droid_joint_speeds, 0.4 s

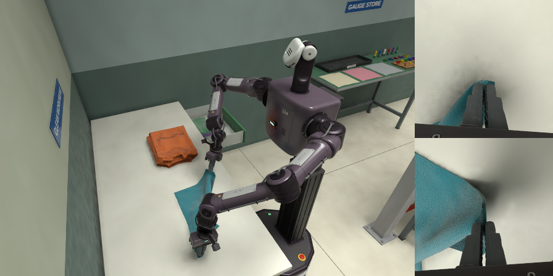R joints 69 67 -102 124 -48 -33 11, 392 -208 902, 30 12 -95, -79 -52 -31, 4. L joints 82 23 -118 61 -52 0 43, 619 205 858, 19 3 -98, 98 2 19, 3. Torso joints 826. Base. Camera 796 776 1921, -30 -74 -60, -92 39 -3

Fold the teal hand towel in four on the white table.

[-0.20, -0.10, -0.19, -0.08, 0.15, -0.09, -0.10, 0.97, -0.04, -0.03, -0.01, -0.03, 0.01, 0.02, -0.02, 0.98, -0.001, 0.000, 0.000, 0.000]
